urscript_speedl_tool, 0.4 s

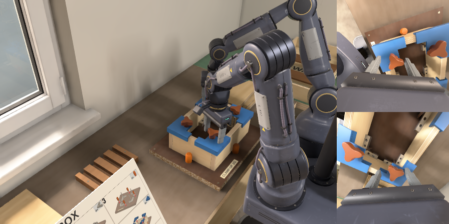R 189 768 1115, 0 100 0, -100 0 6, 68. L 167 769 894, 0 100 0, -53 0 85, 68. Base. Camera 908, 0 60 80, 100 -1 0

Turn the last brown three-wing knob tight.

speedl(in_tool([-0.008, 0.003, 0.000, 0.01, 0.00, -2.05]), a=5) # right
rq_move(98) # right
speedl(in_tool([-0.010, 0.004, -0.001, 0.01, 0.00, -2.05]), a=5) # left
rq_move(98) # left
set_base([0.000, 0.000, 0.000])
